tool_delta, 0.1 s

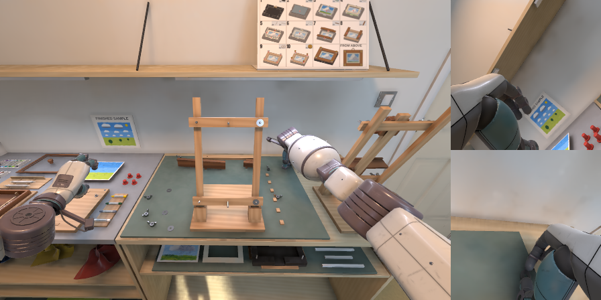R 347 583 823, 0 100 0, 68 0 73, 6, tips 24 37 133, 27 73 136, 9 54 86. L -474 391 490, -37 59 72, -8 75 -65, 50, tips 21 -23 153, 34 -93 155, 9 -93 154. Base. Head 0 30. Camera 1442, 0 50 87, 100 0 0

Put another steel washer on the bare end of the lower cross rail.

R500500499500500500494t501505498i501495498m500500497 L500500500500500500501t500500500m500499500 B500500500
